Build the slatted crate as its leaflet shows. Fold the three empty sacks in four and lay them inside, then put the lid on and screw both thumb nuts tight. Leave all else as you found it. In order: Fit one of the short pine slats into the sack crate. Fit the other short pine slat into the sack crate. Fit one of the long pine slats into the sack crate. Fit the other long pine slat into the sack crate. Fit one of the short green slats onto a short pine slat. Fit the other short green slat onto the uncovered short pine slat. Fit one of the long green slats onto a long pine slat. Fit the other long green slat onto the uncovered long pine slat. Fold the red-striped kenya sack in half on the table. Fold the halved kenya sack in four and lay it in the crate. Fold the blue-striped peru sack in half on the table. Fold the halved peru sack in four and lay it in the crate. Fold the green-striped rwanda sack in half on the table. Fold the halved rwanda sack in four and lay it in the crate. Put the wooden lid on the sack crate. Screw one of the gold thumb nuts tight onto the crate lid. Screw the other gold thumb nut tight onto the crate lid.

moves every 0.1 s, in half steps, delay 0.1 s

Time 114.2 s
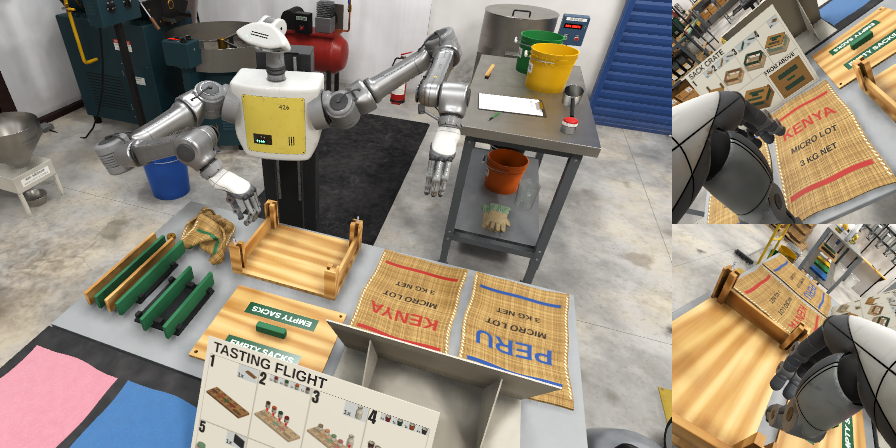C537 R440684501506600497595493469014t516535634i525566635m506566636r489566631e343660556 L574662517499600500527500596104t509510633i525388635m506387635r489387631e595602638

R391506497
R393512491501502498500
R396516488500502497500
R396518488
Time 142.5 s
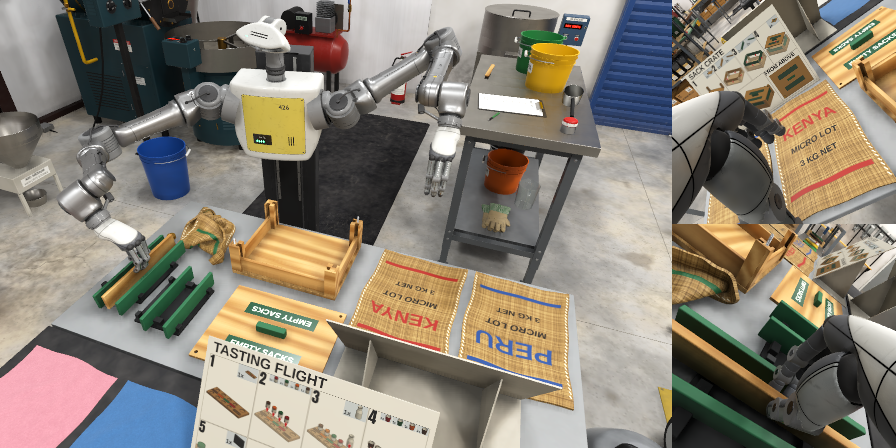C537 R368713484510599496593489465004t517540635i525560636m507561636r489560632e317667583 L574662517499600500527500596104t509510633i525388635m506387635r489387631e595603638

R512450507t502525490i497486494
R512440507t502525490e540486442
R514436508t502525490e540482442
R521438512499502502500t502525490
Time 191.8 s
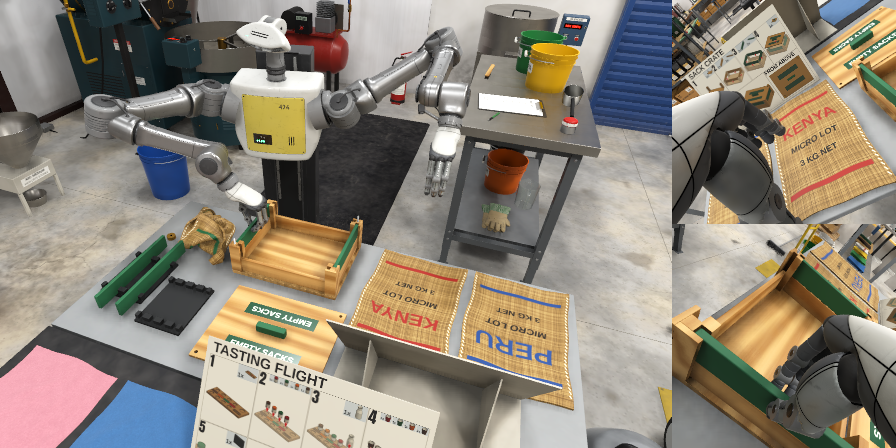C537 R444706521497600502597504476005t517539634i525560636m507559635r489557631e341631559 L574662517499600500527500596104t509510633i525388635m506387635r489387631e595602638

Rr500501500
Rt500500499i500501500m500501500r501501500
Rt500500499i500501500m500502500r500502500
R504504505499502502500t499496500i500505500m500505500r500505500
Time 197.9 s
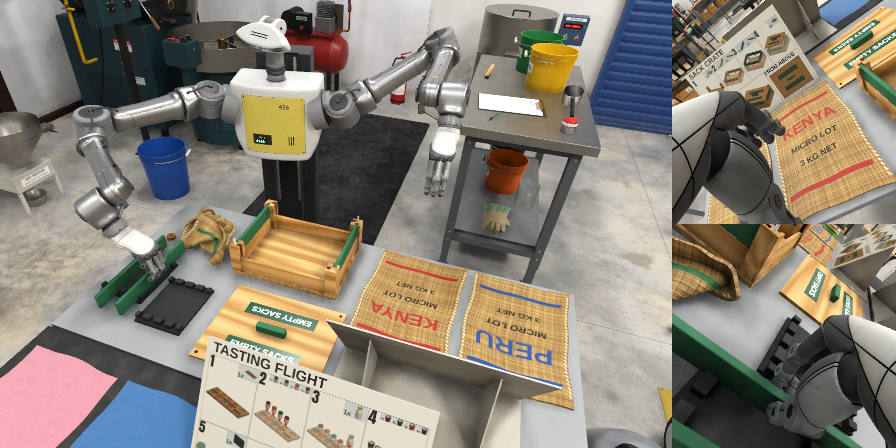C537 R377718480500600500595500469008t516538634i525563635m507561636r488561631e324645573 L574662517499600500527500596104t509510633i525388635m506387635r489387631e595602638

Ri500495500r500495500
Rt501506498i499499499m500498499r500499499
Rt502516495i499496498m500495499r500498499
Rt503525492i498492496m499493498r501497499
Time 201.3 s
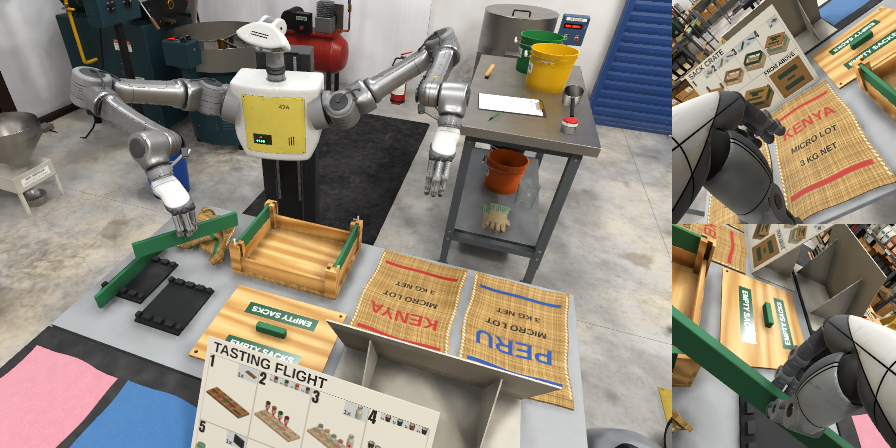C537 R409683484500600500562500421005t517539634i524561635m507559635r488558631e331616573 L574662517499600500527500596104t509510633i525388635m506387635r489387631e595602638

R568502500503532500500t500522492e576514428
R570500501500532500500t500522492e579514430
R571500499500530500500t500522492m499491496e584516431
R570502498502530501500t500522492
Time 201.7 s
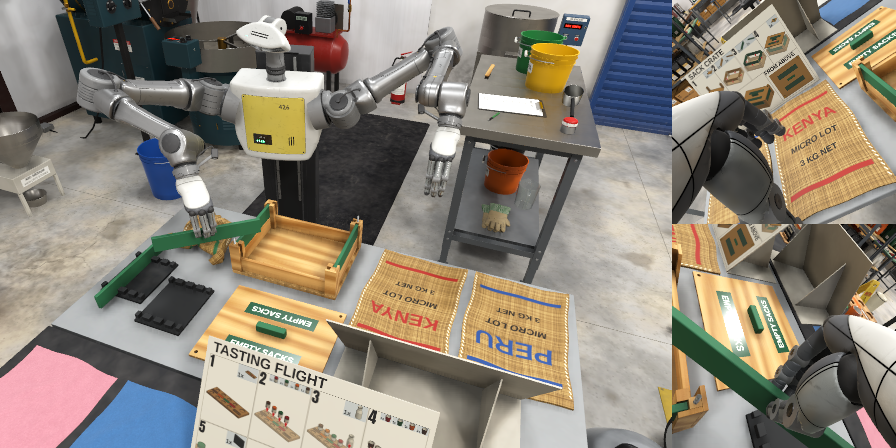C537 R423683483500600501542501409005t517539634i524561635m507559635r488558631e340614565 L574662517499600500528500596104t509510633i525388635m506387635r489387631e595602638

R570500498502532501500t500522492
R570500501500532500500t500522492
R568500500500530500500t500522491
R568500500502530501500t499522491e598520449
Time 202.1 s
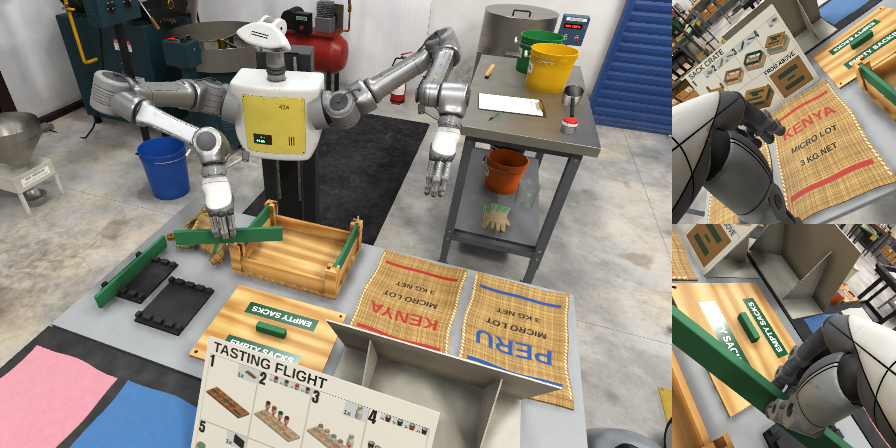C537 R437683482501600502520502402004t517539634i524561635m506559635r488557631e354613557 L574662517499600500527500596104t509510633i525388635m506387635r489387631e595602638

R568500500503532500500t499522491e602520453
R570500501500532500500t499522492e604524457
R570500501500530500500t499522492e605530460
R568502500502530501500t499522492e607534464
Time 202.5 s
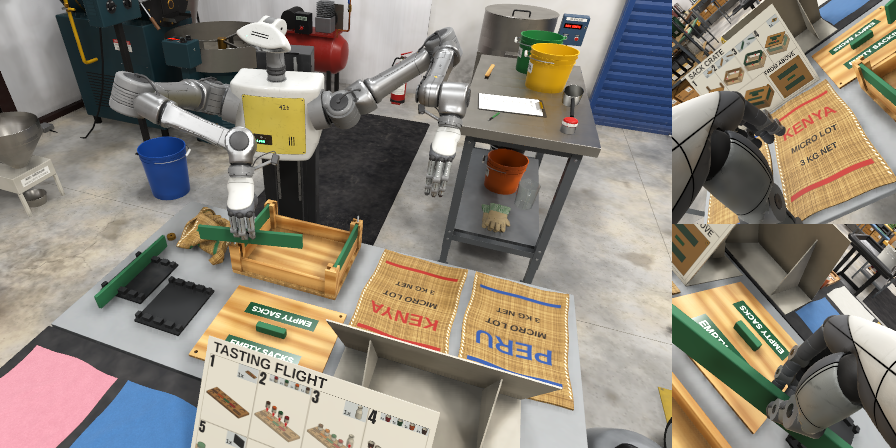C537 R451682481502600503497503400004t517539634i524561635m506559635r488557631e371611551 L574662517499600500527500596104t509510633i525388635m506387635r489387631e595602638

R566502500502528501500t499522492e606536468
R558508504500524500500t499522492
R547514508500516500500t499522491m500491495
R531520512500508500500t499522491r500498499
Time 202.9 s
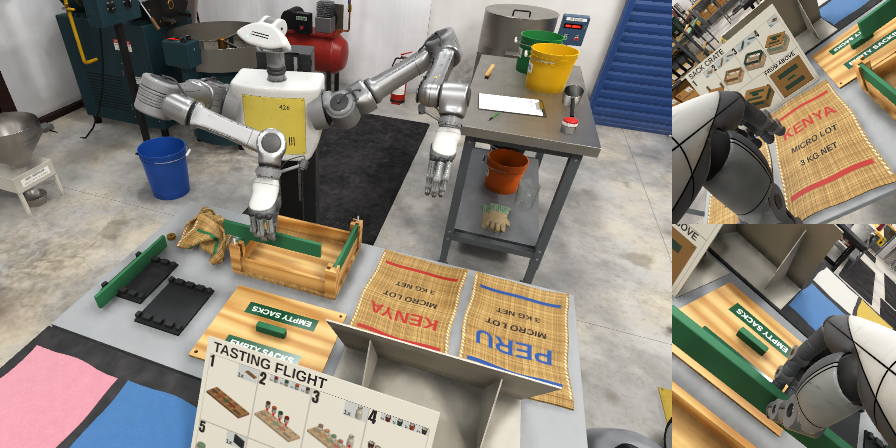C537 R465683480502600503477504403004t517539634i524561635m506559635r488557631e389610547 L575662517499600500527500596104t509510633i525388635m506387635r489387631e595602638

R519522512t499522492
R508524509t498522492
R504522505t498522492
R502518504t498522492
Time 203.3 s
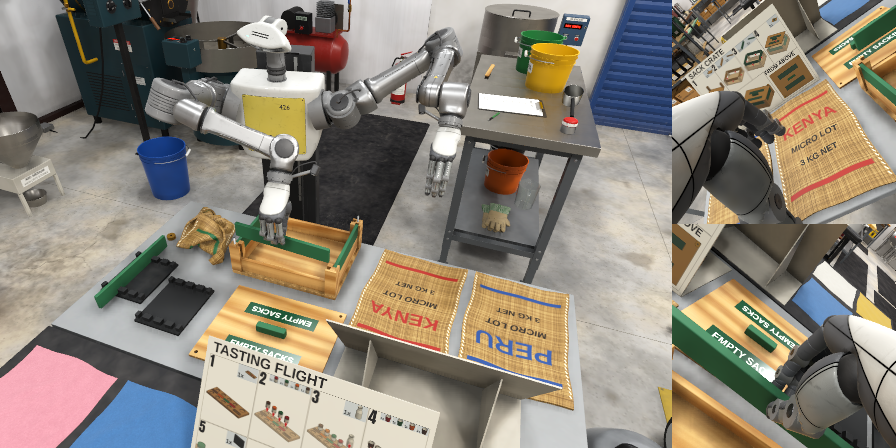C537 R469688481502600503473504404004t517539634i524560635m507559635r488557631e394613546 L574662517499600500527500596104t509510633i525388635m506387635r489387631e595602638

R501512506t498522492r501499500
R501508506t498522492
Rt498522492
Rt498522492i499489496r500497499
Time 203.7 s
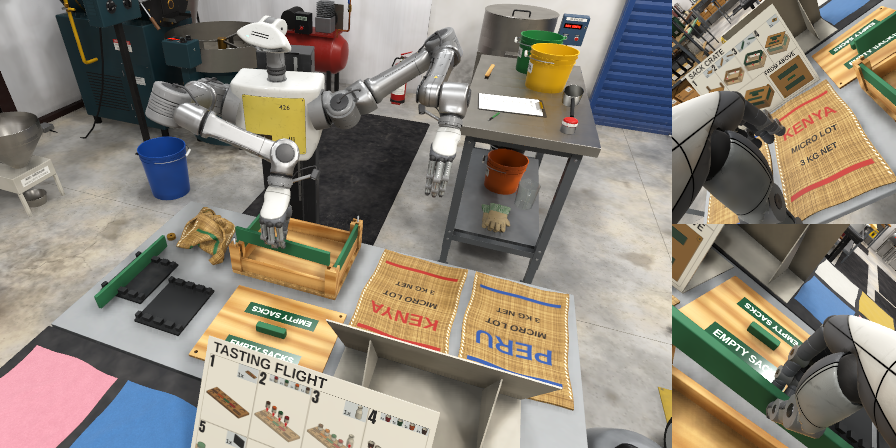C537 R469690481502600503474503404005t517539634i524560635m507559635r489558632e394615545 L574662517499600500527500596104t509510633i525388635m506387635r489387631e595602638

Rt498522492
Rt498522492
Rt498522492i498490496
R501502506t498522492
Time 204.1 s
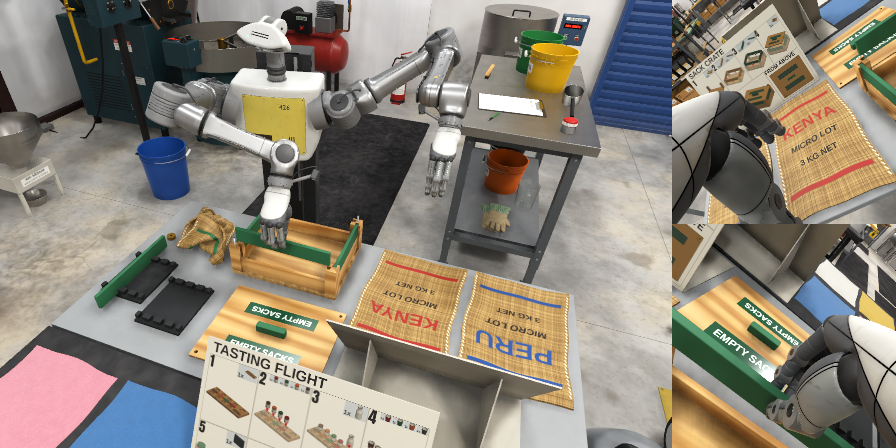C537 R469690481502600503474503404005t517538634i525560635m507559635r489557632e394615545 L574662517499600500527500596104t509510633i525388635m506387635r489387631e595602638

R501504506t498522492
R501506506t498522492
R499508504498498499500t498522492
R499510504t498522492
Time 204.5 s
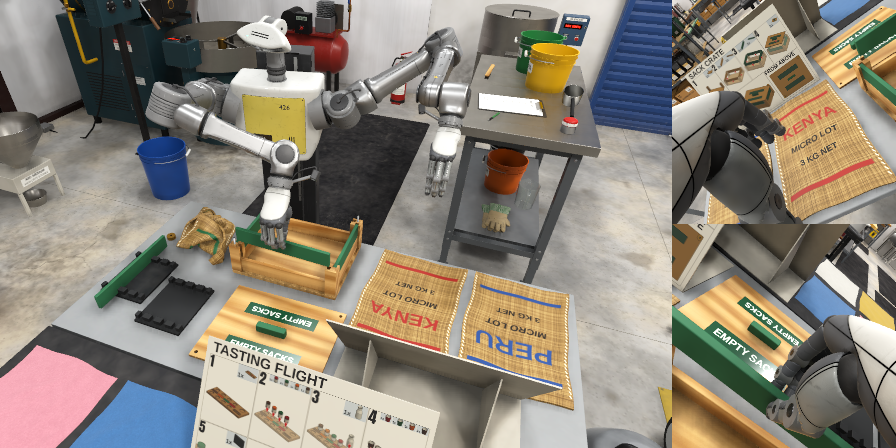C537 R469691481502600503474503404005t517539634i524560635m507559635r489557632e394616545 L574662517499600500527500596104t509510633i525388635m506387635r489387631e595602638

R501510506498498499500t498522492
R502508507500496500500t498522492
R501506506t498522492
Rt498522492
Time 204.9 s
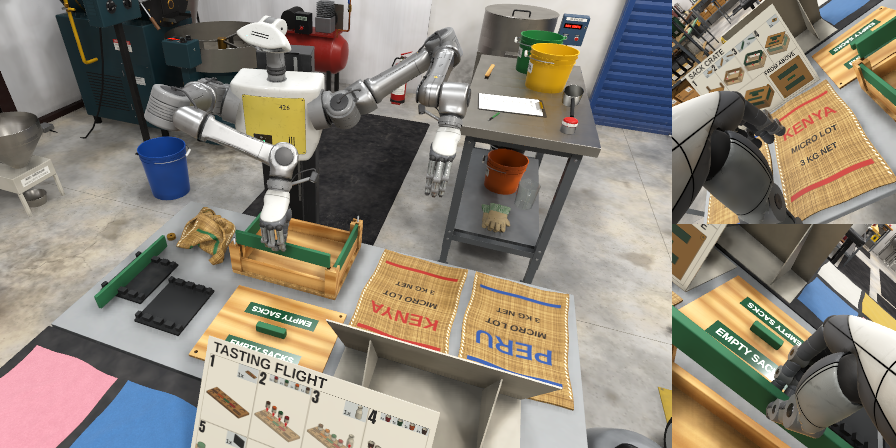C537 R469693481503600502476503403005t517539634i524560635m507559635r489557632e393617544 L574662517499600500527500596104t509510633i525388635m506387635r489387631e595602638

Rt498522492i499490496
R501502506t498522492
Rt498522492
Rt497522492
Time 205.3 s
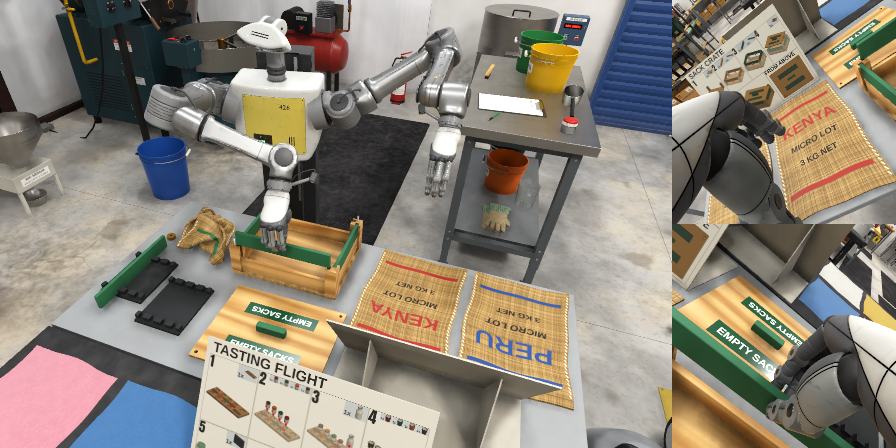C537 R469693481503600502476503403005t517538634i525560635m507559635r489557632e393617544 L574662517499600500527500596104t509510633i525388635m506387635r489387631e595602638

Rt497522492
Rt497522492
Rt497522492
R498502506t497522492
Rt497522492
Rt497522492
Rt497522492
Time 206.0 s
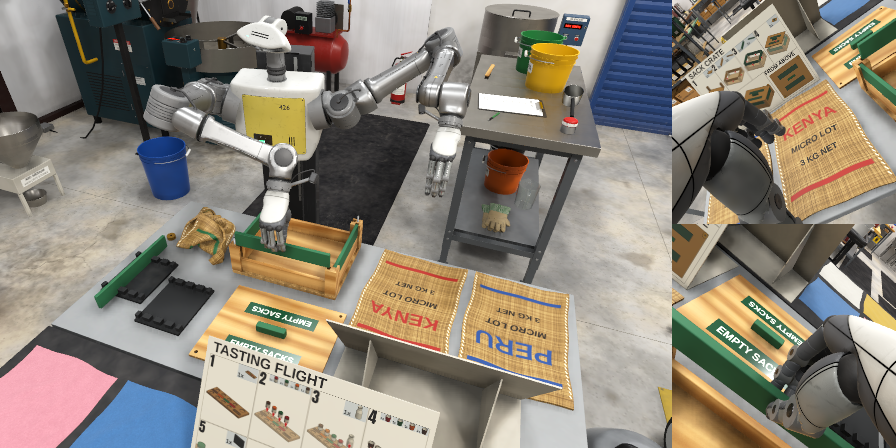C537 R469693481503600502476503403005t517538634i525560635m507559635r489557632e393617544 L574662517499600500527500596104t509510633i525388635m506387635r489387631e595602638

Rt497522492i498491496
Rt497522492
Rt497522492
Rt497522492i499490496
R502500504t497521492
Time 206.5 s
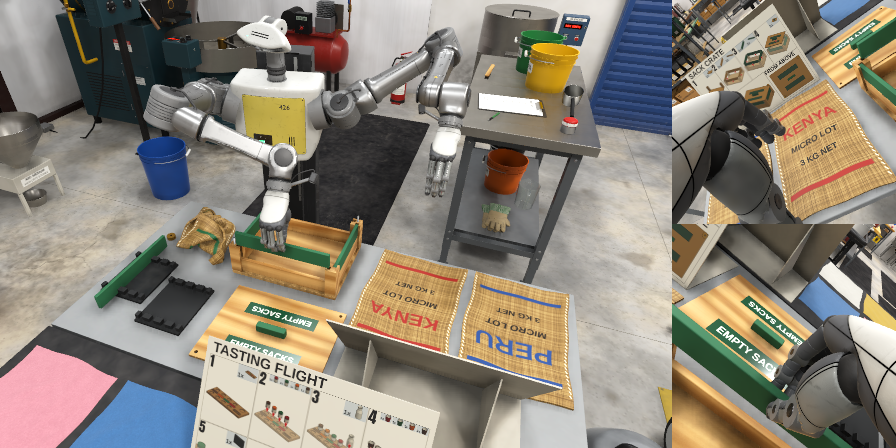C537 R469693481503600502476503403005t517539634i525560635m507559635r489557632e393617544 L574662517499600500527500596104t509510633i525388635m506387635r489387631e595602638

R502498504t497521492
R502498504500502500500t497522492i498491497
Rt497522492
Rt497521492
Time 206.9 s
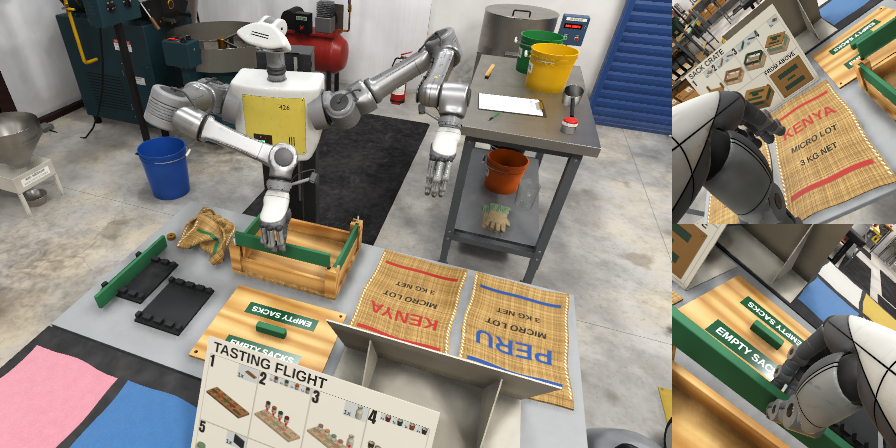C537 R469693481503600502476503403005t517539634i525560635m507559635r489557632e393617544 L574662517499600500527500596104t509510633i525388635m506387635r489387631e595602638

Rt497521492i498490496m499490495
Rt497521492
Rt497521492
Rt497521492i499490496
Rt497521492
Rt497521492
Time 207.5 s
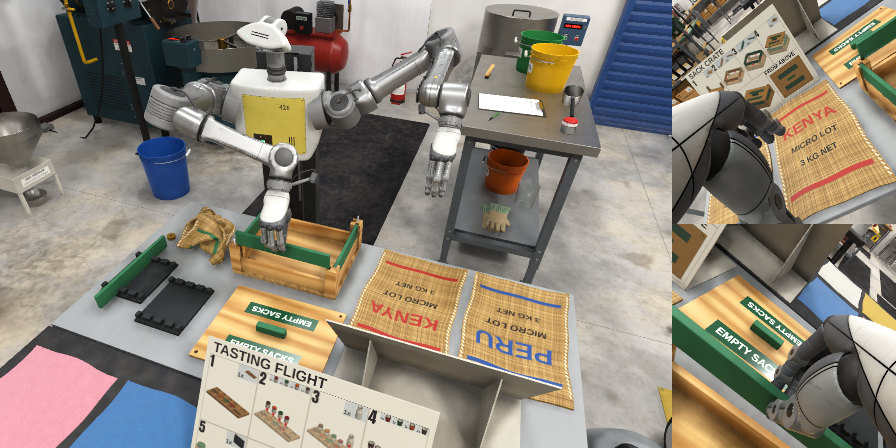C537 R469693481503600502475502403005t517539634i525560635m506558635r489557632e393617544 L574662517499600500527500596104t509510633i525388635m506387635r489387631e595602638

R502502504500498500500t497522492
Rt497522492i498491497
Rt497522492
R501502506501500498500t497522492
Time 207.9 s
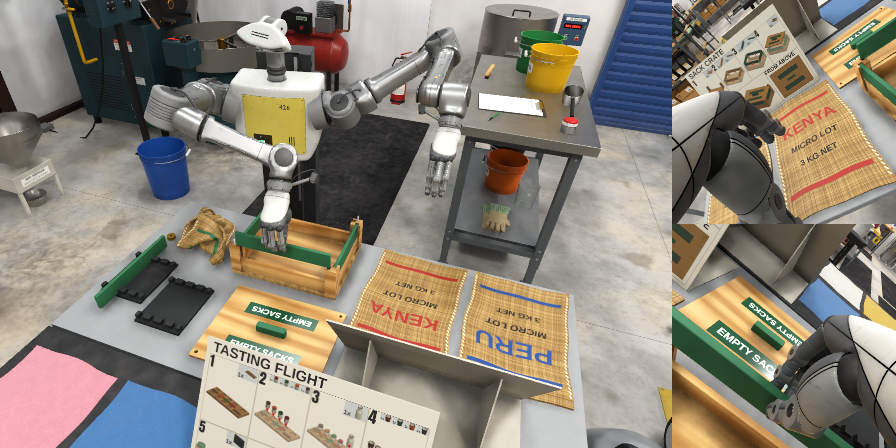C537 R469693481503600502476502403005t517539634i525560635m506558635r489557632e393617544 L574662517499600500527500596104t509510633i525388635m506387635r489387631e595602638

Rt497521492i499490496
Rt497521492
R501502506500498500500t497521492
Rt497522492i498492497
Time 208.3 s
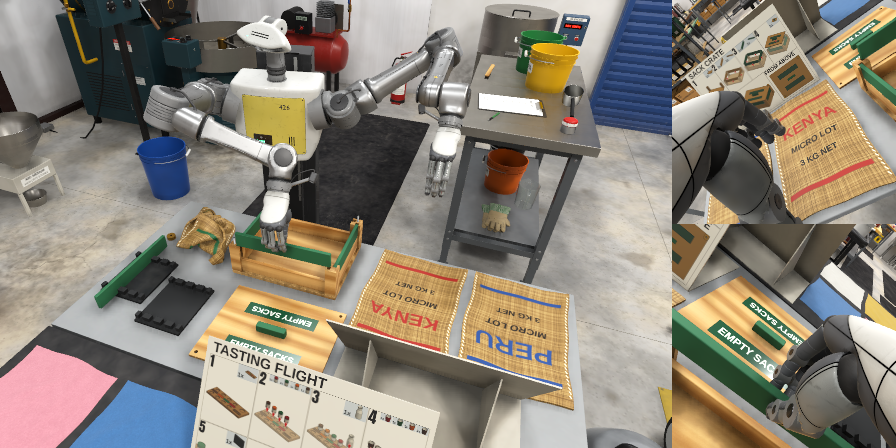C537 R469693481503600502477503403005t517538634i526560635m506558635r489557632e392617544 L574662517499600500527500596104t509510633i525388635m506387635r489387631e595602638

Rt497522492
Rt497522492
Rt497522492i498491496
R500500503502502501500t497522492
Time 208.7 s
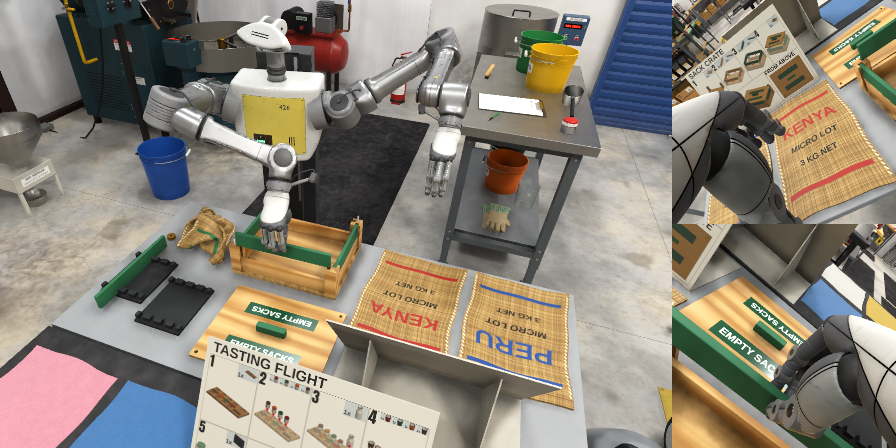C537 R469694481503600502478503403005t517538634i525560635m506558635r489557632e392618544 L574662517499600500527500596104t509510633i525388635m506387635r489387631e595602638

Rt497521492e522528492
R501498506t497521492
R501498506500500503500t497521492
R501498506t497521492
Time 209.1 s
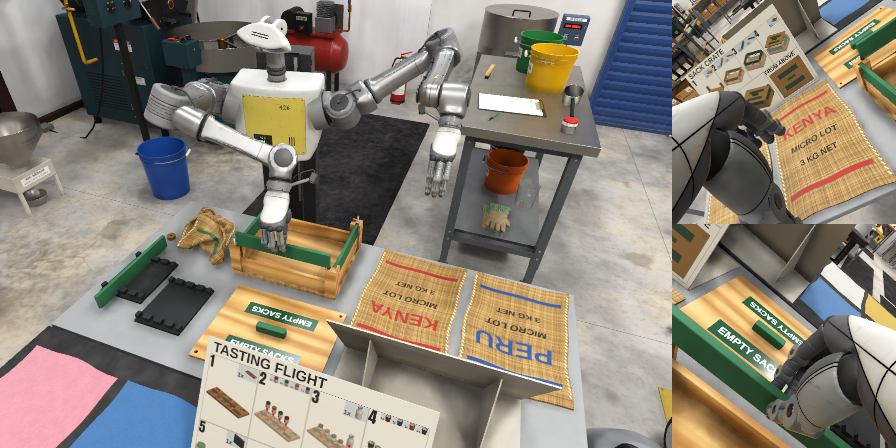C537 R469693481503600502477503403005t517538634i525560635m506558635r489557632e393616545 L574662517499600500527500596104t509510633i525388635m506387635r489387631e595603638

R502498504t497521492
R502498504502502501500t497521492
R501498506t497521492
R501498506500500503500t496521492
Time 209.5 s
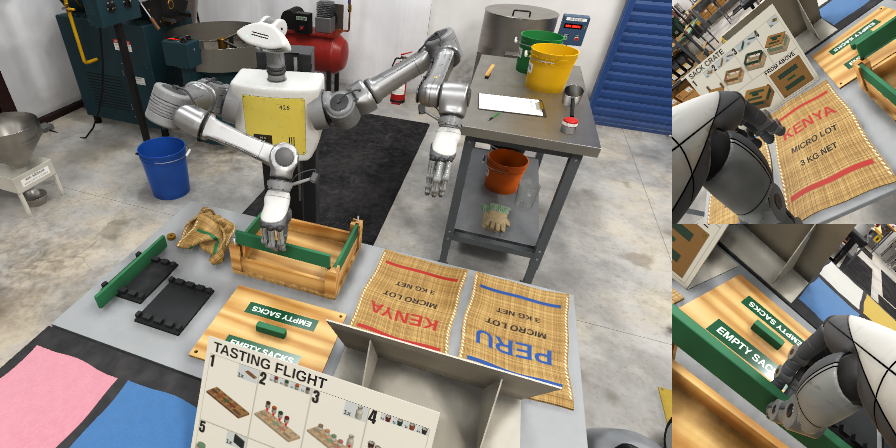C537 R469693481501600503476503403005t517539634i525560635m506558635r489557632e394616545 L574662517499600500527500596104t509510633i525388635m506387635r489387631e595603638

R501498506500500503500t496521492m499490494
R502502504t496521492
Rt496521492
R499504504t496521492
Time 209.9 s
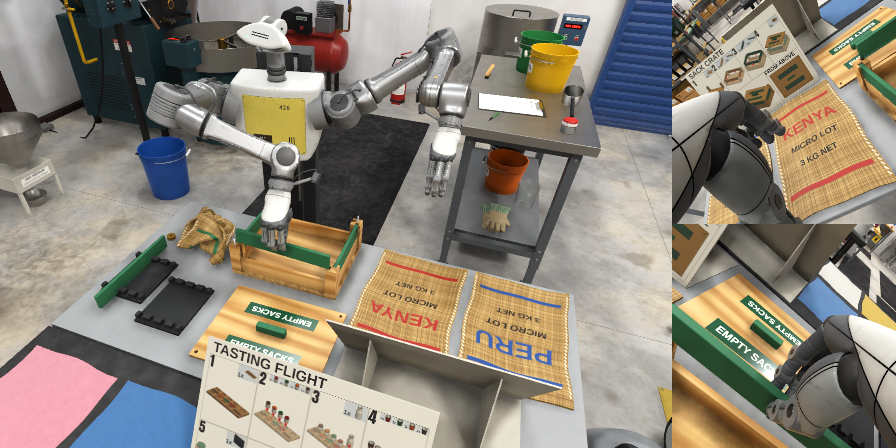C537 R470693481500600503476503403004t517538634i525560635m505558634r489557631e395615545 L574662517499600500527500596104t509510633i525388635m506387635r489387631e595603638

R499504504t496521492
R499504504t496521492
R501504506t496521492
R501504506t496521492
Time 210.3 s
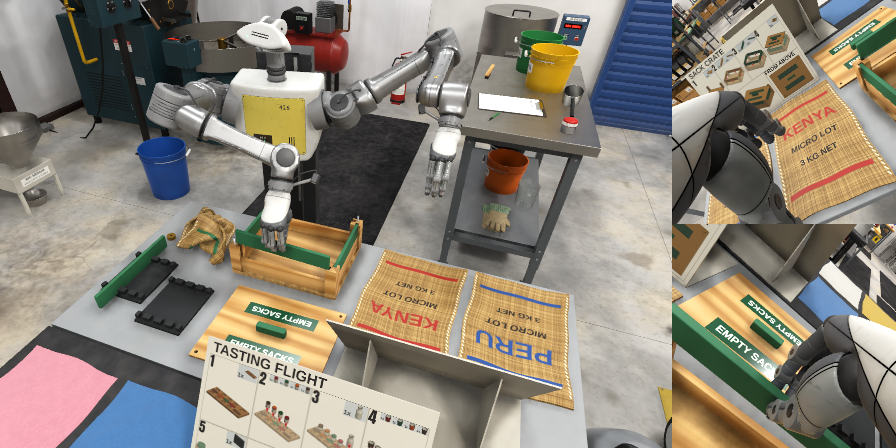C537 R469693481500600503476503403004t517538634i525560635m505558634r489557631e395616545 L574662517499600500527500596104t509510633i525388635m506387635r489387631e595603638

R502504504t496521492
Rt496521492
Rt496521492
Rt496521492
Rt496521492
Rt495521492
Rt495521492
R501502506502500501500t495521492
Rt495521492
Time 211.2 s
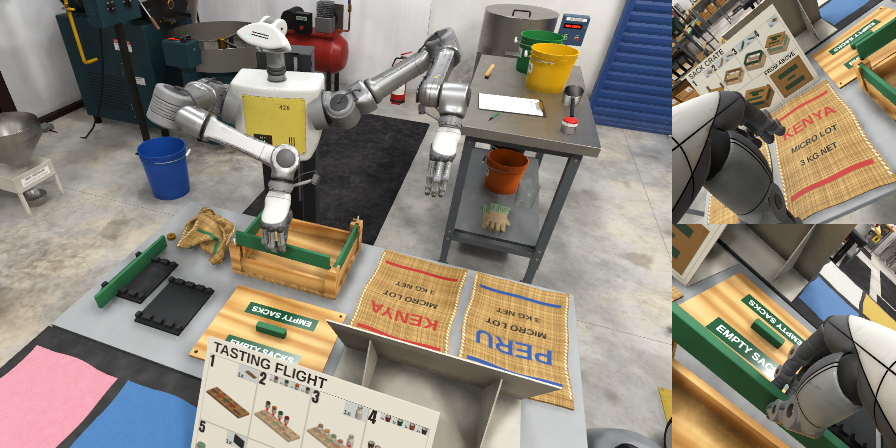C537 R469694481500600503476503403004t517538634i525560635m505558634r489557631e395616545 L574662517499600500527500596104t509510633i525388635m506387635r489387631e595603638

R499500507t495521492
Rt495521492
R501500506500498500500t495521492
Rt495521492
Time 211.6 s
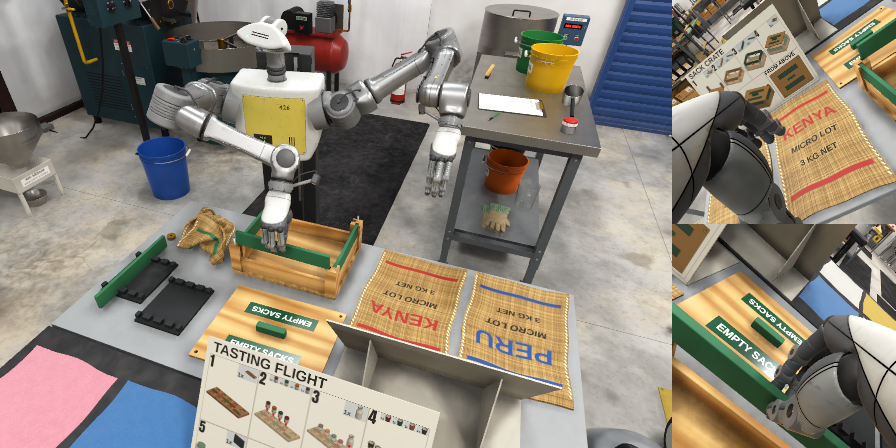C537 R469694481500600504476504403005t517538634i525560635m505558634r489557631e395616545 L574662517499600500527500596104t509510633i525388635m506387635r489387631e595603638

R501502506t495521492
Rt495521492
Rt495521492
R501500506t495521492
Rt494521492
Rt494521492
Rt494521492
